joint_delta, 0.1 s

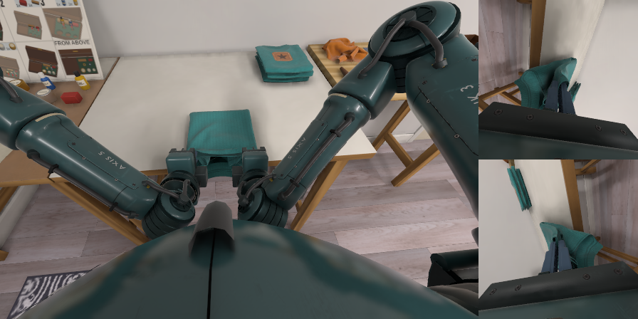R joints 98 9 -131 132 22 -104 49, 413 -64 829, 90 -5 -43, -43 2 -90, 4. L joints 96 18 -131 134 11 -98 40, 422 77 830, 90 -5 -43, 43 -2 90, 4. Torso joints 289. Base. Head -6 52. Camera 104 -7 1210, 62 -6 -78, -10 -100 0

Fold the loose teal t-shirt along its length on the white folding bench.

R466468469480459448529502 L465474467484438449524502 B500500500
